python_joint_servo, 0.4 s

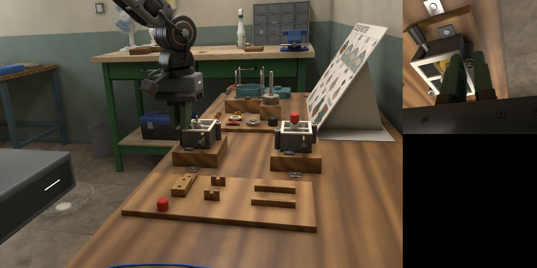R joints -46 29 104 0 47 -39, 376 327 92, 0 0 -100, -100 9 0, 13. Torso joints 483. Base. Camera 621 -396 308, -25 92 -31, 97 25 -5
arm.servo_j([-0.802, 0.507, 1.812, 0.001, 0.822, -0.681])
arm.gripper.move(0.013)
torso.move(0.483)
base.move(0.000, 0.000, 0.000)

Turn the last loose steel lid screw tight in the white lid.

arm.servo_j([-0.800, 0.508, 1.812, 0.001, 0.823, -1.675])
